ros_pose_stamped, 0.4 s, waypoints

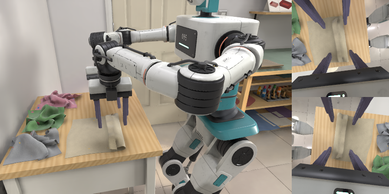R 455 9 880, -5 20 -98, 100 1 -5, 75. L 447 137 881, 0 -17 -98, -100 -1 0, 75. Base. Camera 470 790 1270, -19 -89 -41, -98 21 0
right_pose: {position: {x: 0.4551, y: 0.0086, z: 0.8803}, orientation: {x: -0.702, y: -0.705, z: -0.053, w: 0.090}}
right_gripper: {position: 0.0748}
left_pose: {position: {x: 0.4468, y: 0.1367, z: 0.8814}, orientation: {x: 0.708, y: -0.700, z: 0.062, w: 0.062}}
left_gripper: {position: 0.0749}
base: {forward: 0.0000, left: 0.0000, turn_left: 0.000}

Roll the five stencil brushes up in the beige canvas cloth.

right_pose: {position: {x: 0.4472, y: 0.0170, z: 0.8807}, orientation: {x: -0.697, y: -0.705, z: -0.090, w: 0.095}}
right_gripper: {position: 0.0747}
left_pose: {position: {x: 0.4469, y: 0.1367, z: 0.8814}, orientation: {x: 0.708, y: -0.701, z: 0.062, w: 0.061}}
base: {forward: -0.0001, left: 0.0000, turn_left: 0.000}
